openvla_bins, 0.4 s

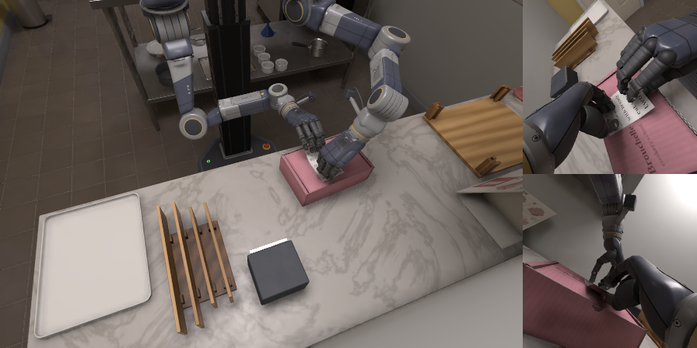R 171 -81 834, 34 94 3, 25 -6 -97, 16, tips 15 32 125, 21 62 125, 4 63 125, -13 60 121, -28 62 109. L 204 -24 809, 9 51 86, 90 -41 14, 19, tips 15 -29 124, 21 -63 125, 4 -65 125, -13 -65 122, -28 -67 109. Base. Camera 1567, 3 -55 -83

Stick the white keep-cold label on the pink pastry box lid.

128 128 128 128 128 128 76 129 125 127 128 128 128 128 127 128 128 128 128 129 129 128 128 128 128 128 128 128 60 128 128 128 127 127 128 128 128 128 128 128 128 128 128 128 128 128 128
